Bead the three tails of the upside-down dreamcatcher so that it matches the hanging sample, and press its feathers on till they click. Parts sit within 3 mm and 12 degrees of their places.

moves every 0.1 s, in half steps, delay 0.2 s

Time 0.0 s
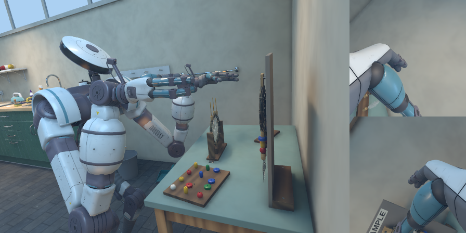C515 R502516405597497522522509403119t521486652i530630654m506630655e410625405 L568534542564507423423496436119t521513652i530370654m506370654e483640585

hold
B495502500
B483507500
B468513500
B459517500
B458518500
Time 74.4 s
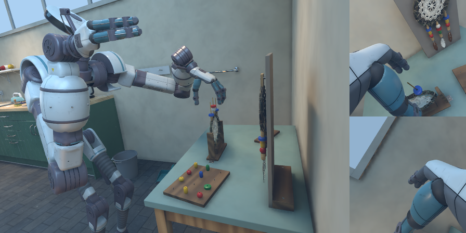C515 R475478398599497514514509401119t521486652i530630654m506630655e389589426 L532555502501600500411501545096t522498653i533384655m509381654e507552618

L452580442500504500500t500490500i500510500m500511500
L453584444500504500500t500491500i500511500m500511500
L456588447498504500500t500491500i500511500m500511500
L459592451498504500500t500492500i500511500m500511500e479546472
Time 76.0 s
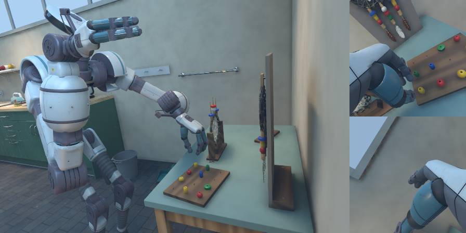C515 R475478398599497514514509401119t521486652i530630654m506630655e389589426 L509601474500600500414500551022t521463654i533422655m509421654e497576600

L496546484
L498546490
L499540496
L500532498e495506505
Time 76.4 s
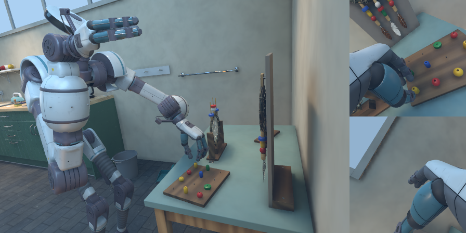C515 R475478398599497514514509401119t521486652i530630654m506630655e389589426 L508609471500600500414500551022t521463654i533422655m509421655e495579598

L500526500
L500516500
hold
L500500500
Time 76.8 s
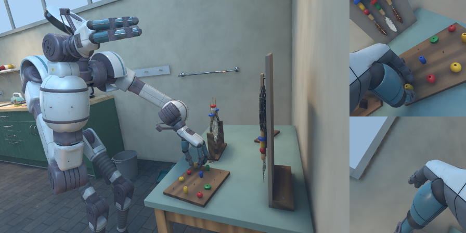C515 R475478398599497514514509401119t521486652i530630654m506630655e389589426 L508616471500600500414500551022t521463654i533422655m509421655e493581599

hold
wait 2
L498498500t500497500i500503500m500502500
Lt500494500i500506500m500505500
Lt500494500i500506500
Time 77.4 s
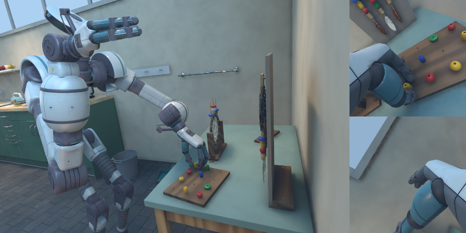C515 R475478398599497514514509401119t521486652i530630654m506630655e389589426 L508617471500600500414500551021t521463654i533422655m509421655e493581599

Lt500494500i500507500m501505500
Lt500494500i500507500m501505500
Lt500494500i500507500m500505500
Lt500496499i500502499m500502499
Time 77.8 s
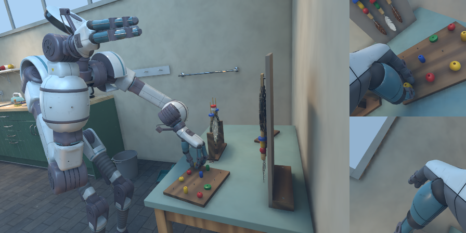C515 R475478398599497514514509401119t521486652i530630654m506630655e389589426 L508616471500600500414500551009t522457654i533429655m509426655e493581599

L500502500t501492497i499503498m499503498
Lt501487495i499503497m499505496
Li499504498
Lt501488496i499505498m500507497
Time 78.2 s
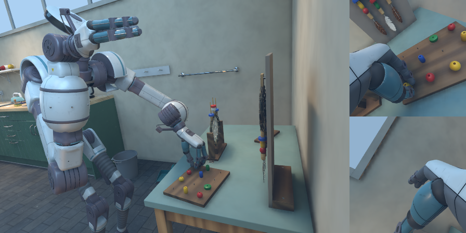C515 R475478398599497514514509401119t521486652i530630654m506630655e389589426 L508617471500600500414500551005t522455654i533432655m509427655e493581599

hold
hold
L500484500t500489497m500508497
L500468502
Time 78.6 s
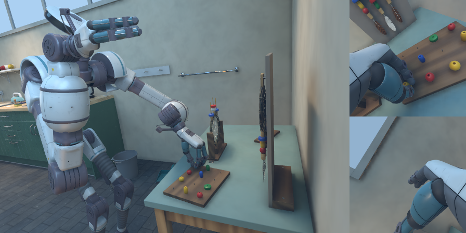C515 R475478398599497514514509401119t521486652i530630654m506630655e389589426 L508617471500600500414500551003t522453653i534433654m509427654e493582599

L501450504
L502442510
L507432521500498500500e520472507
L512426532e523464517
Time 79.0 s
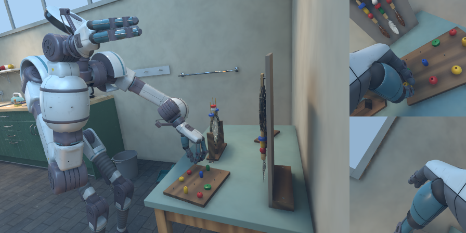C515 R475478398599497514514509401119t521486652i530630654m506630655e389589426 L508609471500600500414500551003t522453653i533433654m509427655e494580599

L517416543500498500500e525460527
L519412551e524458531
L520408555502498501500e523456533
L520406555502496501500e522454531
